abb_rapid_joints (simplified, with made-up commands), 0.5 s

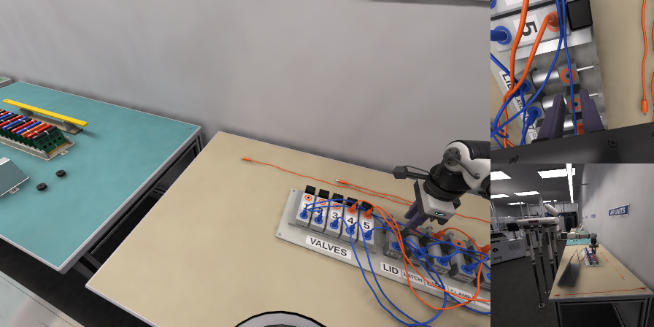R joints 75 101 -95 96 -80 84 -71, 713 -246 83, 0 0 -100, 100 1 0, 21. Torso joints 656. Base. Camera 246 33 592, 67 29 -69, 39 -92 0
MoveAbsJ [75.3,100.5,-95.2,96.0,-80.1,83.9,-70.9], v10, fine, tool0;
g_MoveTo 21.4;
Set_torso [656.1];
Set_base [0.0,0.0,0.0];

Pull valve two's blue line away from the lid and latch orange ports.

MoveAbsJ [75.3,99.1,-96.8,96.4,-81.8,82.3,-70.5], v50, fine, tool0;
Set_base [-0.1,0.0,0.0];
